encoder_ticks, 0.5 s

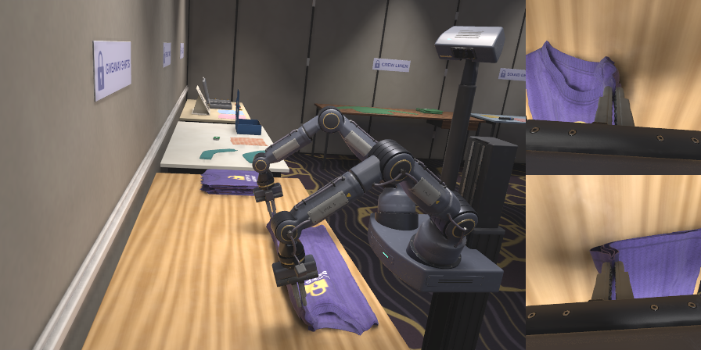R joints -3 54 -24 73 -3 68 81, 513 -301 74, -28 1 -96, -96 0 28, 5. L joints 8 53 -8 69 -17 71 86, 522 325 74, -28 0 -96, 96 -1 -28, 3. Torso joints 517. Base. Camera 791 1324 718, -13 -95 -28, -99 11 8
2013,2658,1774,2876,2009,2825,2967,5,2141,2646,1958,2833,1852,2858,3027,3,517,0,0,2048

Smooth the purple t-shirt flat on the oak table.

2056,2791,1785,2704,2023,2898,2966,7,2157,2787,1956,2650,1863,2935,3012,0,517,0,0,2048
